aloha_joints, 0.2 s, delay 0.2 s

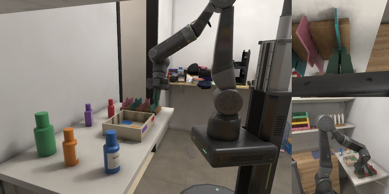R joints 23 15 107 28 60 79, 375 -98 46, 18 36 -91, -90 44 0, 2. Torso joints 371. Camera 518 708 284, -11 -96 -25, -99 11 0
[0.400, 0.256, 1.875, 0.488, 1.042, 1.372, 0.02, 0.371]

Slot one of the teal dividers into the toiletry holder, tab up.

[0.398, 0.227, 1.859, 0.476, 1.081, 1.397, 0.00, 0.371]
